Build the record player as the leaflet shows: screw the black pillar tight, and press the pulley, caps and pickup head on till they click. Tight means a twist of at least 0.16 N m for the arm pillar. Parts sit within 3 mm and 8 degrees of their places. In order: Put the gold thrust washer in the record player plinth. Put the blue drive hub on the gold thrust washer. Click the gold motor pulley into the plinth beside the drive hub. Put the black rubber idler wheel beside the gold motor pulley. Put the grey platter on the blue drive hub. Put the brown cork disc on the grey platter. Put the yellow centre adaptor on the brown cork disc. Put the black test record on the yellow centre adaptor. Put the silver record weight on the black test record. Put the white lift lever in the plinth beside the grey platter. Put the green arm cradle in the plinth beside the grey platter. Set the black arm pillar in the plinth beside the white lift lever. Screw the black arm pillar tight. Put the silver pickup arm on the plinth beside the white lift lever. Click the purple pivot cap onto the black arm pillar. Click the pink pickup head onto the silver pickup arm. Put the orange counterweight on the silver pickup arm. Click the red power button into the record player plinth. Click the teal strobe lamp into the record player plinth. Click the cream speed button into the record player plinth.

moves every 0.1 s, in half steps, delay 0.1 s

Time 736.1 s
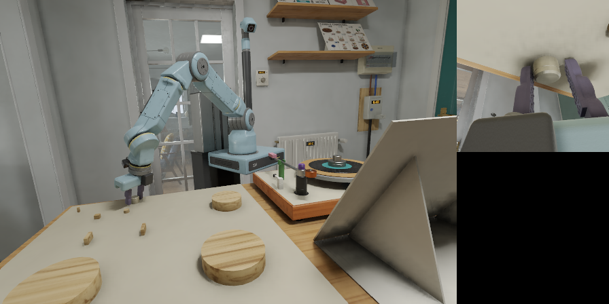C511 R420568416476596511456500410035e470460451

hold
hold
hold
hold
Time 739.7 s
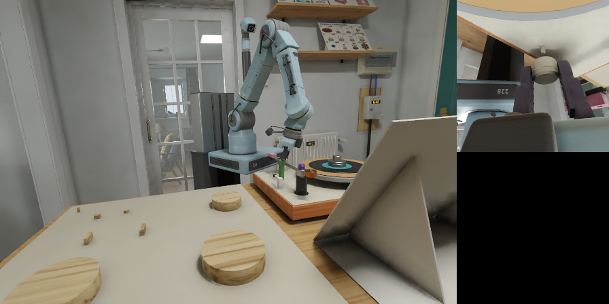C511 R552551449477597510457500410027e550429476

R499502498
R499506498
R500510500
R502512499
R500512500
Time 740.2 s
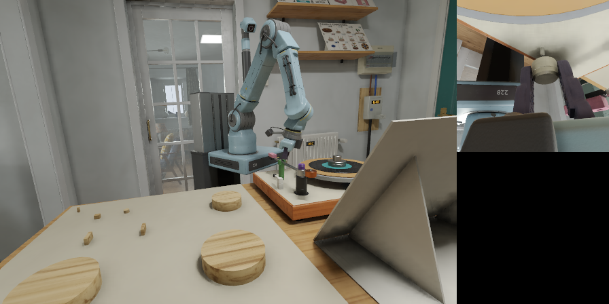C511 R552553449477597511457500410027e551430474

R499512498
R500512500
R500510500
R500510500
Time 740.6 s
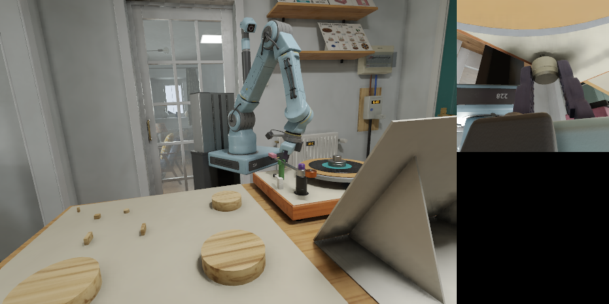C511 R552555449477597511457500410027e552432473

R500512500
R500512500
R500512500
R500512500
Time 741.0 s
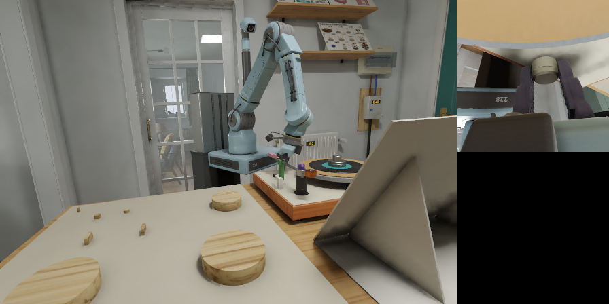C511 R552558449477597511457500410027e553434471

R500512500
R502516499
R502500499500500500500
hold
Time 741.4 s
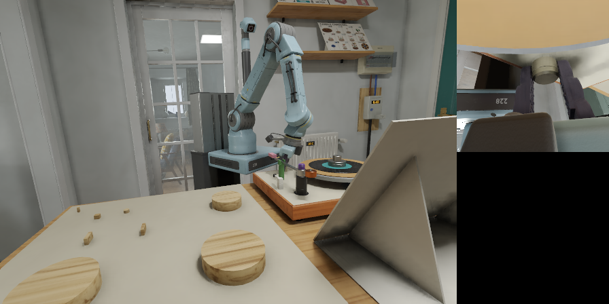C511 R552558449477597510456499410027e554434471

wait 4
R502498499
R502494499
hold
hold
